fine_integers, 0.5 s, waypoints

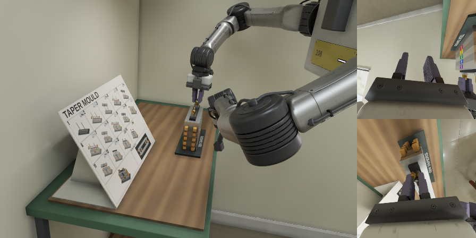R 404 -331 184, 0 0 -100, -94 34 0, 12. L 296 -80 152, -41 -50 -76, 77 -64 0, 38. Base. Camera 532 766 542, -5 -92 -38, -100 2 8
40417,-33107,18352,17994,-25730,61,1245,29590,-7986,15229,24452,11567,-8979,3755,0,0,0

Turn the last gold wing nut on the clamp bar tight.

40418,-33114,18352,16886,-26462,58,967,29595,-7971,15230,24452,11569,-8979,3755,-4,9,2
